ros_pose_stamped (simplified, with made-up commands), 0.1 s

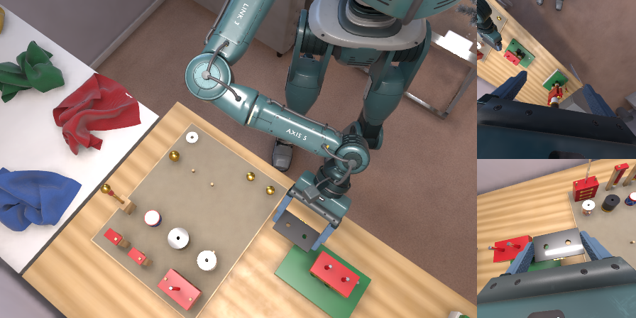R 541 -159 951, 60 -36 -71, -51 -86 0, 89. L 513 205 1315, 0 0 -100, 0 100 0, 110. Base. Camera 685 -266 1767, -34 -4 -94, -10 99 0
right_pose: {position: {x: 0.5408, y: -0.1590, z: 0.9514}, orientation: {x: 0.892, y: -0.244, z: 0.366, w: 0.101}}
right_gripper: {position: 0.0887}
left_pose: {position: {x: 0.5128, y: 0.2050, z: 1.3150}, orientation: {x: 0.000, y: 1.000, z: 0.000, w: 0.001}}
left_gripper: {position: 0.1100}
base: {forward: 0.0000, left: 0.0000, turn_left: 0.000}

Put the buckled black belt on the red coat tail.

right_pose: {position: {x: 0.5438, y: -0.1066, z: 0.9658}, orientation: {x: 0.892, y: -0.244, z: 0.366, w: 0.101}}
right_gripper: {position: 0.0793}
left_pose: {position: {x: 0.5126, y: 0.2049, z: 1.3151}, orientation: {x: 0.000, y: 1.000, z: 0.000, w: 0.001}}
base: {forward: 0.0000, left: 0.0001, turn_left: 0.000}
